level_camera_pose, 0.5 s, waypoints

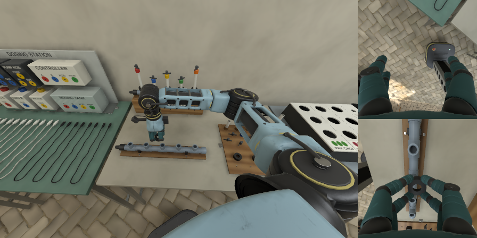R -93 466 327, 2 100 -1, -1 1 100, 12, tips 20 -14 130, 19 14 130, -19 13 130, -19 -14 130. L -462 321 -24, 0 100 0, 87 0 49, 112, tips 19 66 131, 19 -66 131, -19 -66 131, -19 66 131. Base. Head -29 47. Camera 1389, 0 73 68, 100 0 0
R477616332502600499499501600012t500500500i500500500m500500500r500500500 L385580244500600500587500549112t500500500i500500500m500500500r500500500 B500500500 E500500

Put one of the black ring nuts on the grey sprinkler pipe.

R442615330500600500457500590000t498507498i501487495m501488495r501515494 L384580244500600500587500549112
